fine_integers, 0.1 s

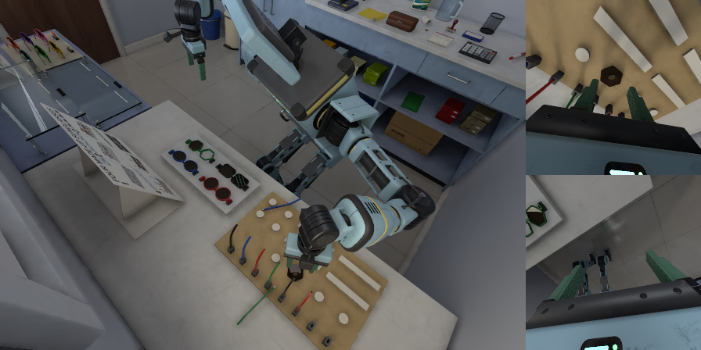R 401 -278 204, 0 0 -100, 0 -100 0, 110. L 456 539 76, 7 7 -100, -72 69 0, 52. Base. Camera 702 662 793, -35 -49 -80, -85 52 6
40119,-27819,20416,-31415,1,-4,11000,45568,53925,7591,-12022,28013,563,5198,0,0,0

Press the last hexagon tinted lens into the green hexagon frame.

40129,-27829,20387,-31416,1,-3,11000,45882,53737,5991,-12633,27751,594,5198,0,0,0
